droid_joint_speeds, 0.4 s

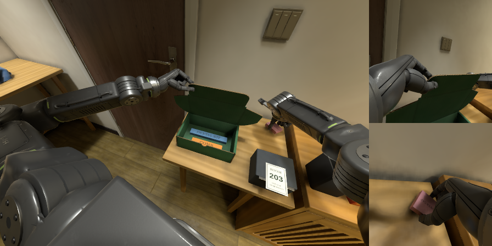R joints 89 0 -116 38 71 -65 85, 712 -88 26, 0 0 -100, 82 -57 0, 26, tips 12 11 105, 13 63 105, 5 37 57, -8 34 51, -17 33 46. L joints -44 81 44 133 58 -8 76, 470 238 258, 41 -80 -44, -86 -17 -49, 0, tips 13 -33 104, 14 -45 105, 5 -38 53, -9 -36 47, -18 -35 43. Torso joints 638. Base. Camera 121 45 508, 57 37 -73, 54 -84 0

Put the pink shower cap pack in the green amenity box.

[0.51, 0.61, -0.04, 1.55, -0.16, -0.11, 0.57, 0.86, 0.000, 0.000, 0.000, 0.000, 0.000, 0.000, 0.000, 0.000, -0.004, -0.001, 0.000, -0.005, -0.002, 0.001, -0.005, -0.01, 0.00, 0.01, 0.00, 0.01, 0.00, -0.01, 0.99, -0.002, 0.002, 0.000, 0.000, 0.000, 0.000, 0.000, 0.000, 0.000, 0.000, 0.000, 0.000, 0.000, 0.000, 0.000, -0.001, 0.000, 0.000, 0.000]
